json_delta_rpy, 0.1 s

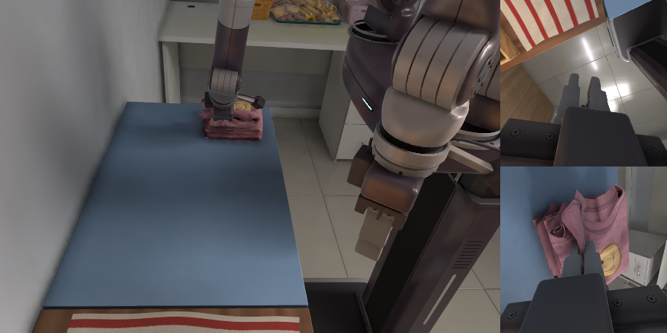R 396 -282 855, 0 -66 -75, 1 -75 66, 8. L 221 353 1050, -1 0 -100, -57 -82 1, 15. Base. Camera 410 660 1391, -9 -79 -60, -100 5 7

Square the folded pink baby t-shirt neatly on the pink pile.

{"right": {"position": {"x": 0.0, "y": 1.0, "z": -0.4}, "grip": 0.06}}
